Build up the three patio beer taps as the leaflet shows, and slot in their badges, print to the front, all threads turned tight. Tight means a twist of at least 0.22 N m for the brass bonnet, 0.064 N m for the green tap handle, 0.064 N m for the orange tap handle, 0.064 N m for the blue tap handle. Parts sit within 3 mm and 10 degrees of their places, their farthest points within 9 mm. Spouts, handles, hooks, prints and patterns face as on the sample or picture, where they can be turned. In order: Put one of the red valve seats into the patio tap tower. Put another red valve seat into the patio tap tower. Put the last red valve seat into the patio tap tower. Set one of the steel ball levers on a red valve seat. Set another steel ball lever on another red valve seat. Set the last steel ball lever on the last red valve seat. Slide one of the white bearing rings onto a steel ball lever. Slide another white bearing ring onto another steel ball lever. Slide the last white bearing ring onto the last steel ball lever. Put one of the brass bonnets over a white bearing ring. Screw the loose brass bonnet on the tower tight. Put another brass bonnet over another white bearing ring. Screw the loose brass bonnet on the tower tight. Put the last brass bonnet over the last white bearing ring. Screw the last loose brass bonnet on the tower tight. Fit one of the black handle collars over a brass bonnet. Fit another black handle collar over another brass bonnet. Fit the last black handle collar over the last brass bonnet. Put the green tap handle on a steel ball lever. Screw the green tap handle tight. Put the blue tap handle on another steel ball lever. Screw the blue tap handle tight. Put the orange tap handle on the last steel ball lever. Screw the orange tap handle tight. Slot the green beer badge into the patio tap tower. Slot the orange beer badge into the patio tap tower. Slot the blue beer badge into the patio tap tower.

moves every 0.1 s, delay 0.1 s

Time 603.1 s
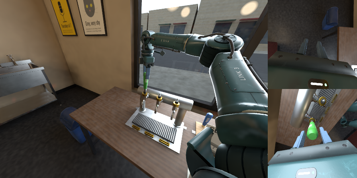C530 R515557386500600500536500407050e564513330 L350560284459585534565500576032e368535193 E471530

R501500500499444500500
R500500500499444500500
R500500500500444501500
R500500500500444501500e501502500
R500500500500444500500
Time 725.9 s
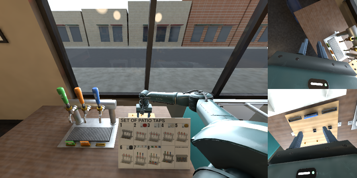C530 R514645374500600499400500501069e572567333 L350559284459585534565500576032e368535193 E471530

R500517486
R500514494e499502500
R500508499
hold
hold
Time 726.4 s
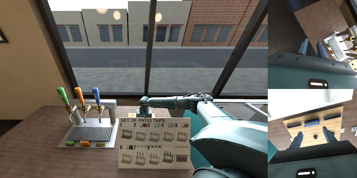C530 R514650371500600500400500501069e572568332 L350559284459585534565500576032e368535193 E471530

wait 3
Re498491503
Re497486505
Re497485505
Re496486505
hold
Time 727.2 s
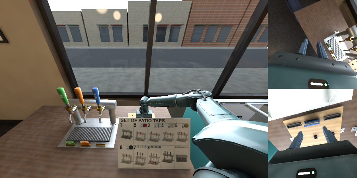C530 R514651371500600500400500501069e571562334 L350559284459585534565500576032e368535193 E471530

hold
hold
R499505496
R499509492
R499511490
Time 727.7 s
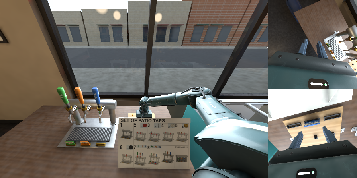C530 R514652370500600500400500501069e570562335 L350559284459585534565500576032e368535193 E471530

R499510490
R500512493
R500512498
R500510501
R500507500
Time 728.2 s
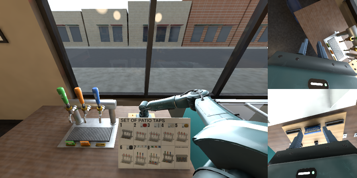C530 R513658366500600500400500501069e569565334 L350559284459585534565500576032e368535193 E471530

R500507500
R500507500
hold
R500501500
R500500500500500500476
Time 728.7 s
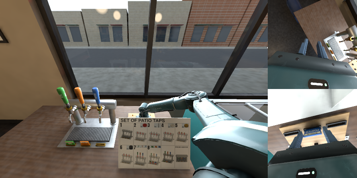C530 R513661366500600500400500501069e568566334 L350559284459585534565500576032e368535193 E471530

hold
hold
hold
hold
hold
R500494500
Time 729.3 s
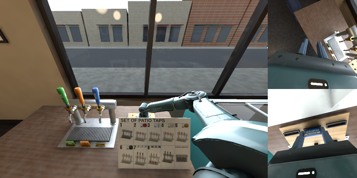C530 R513661366500600500400500501055e568566334 L350559284459585534565500576032e368535193 E471530

R500488501
R499486506
R497486512
R492482522501499500500
R486477530502497500500
